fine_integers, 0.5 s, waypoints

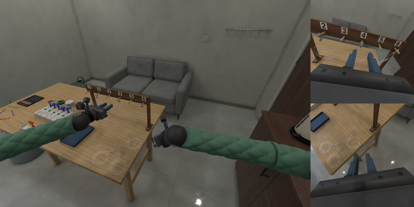R 635 164 167, 45 53 -72, 76 -65 0, 22. L 729 494 259, 98 -9 -17, -10 -100 0, 33. Camera 146 29 731, 80 23 -55, 27 -96 0
63499,16386,16693,-24082,-11144,-9726,2174,72937,49445,25863,23552,-1167,19862,3311

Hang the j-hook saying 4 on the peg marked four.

63544,16457,16634,-24082,-11147,-9709,2174,72578,49517,25977,23795,-1200,19592,3311
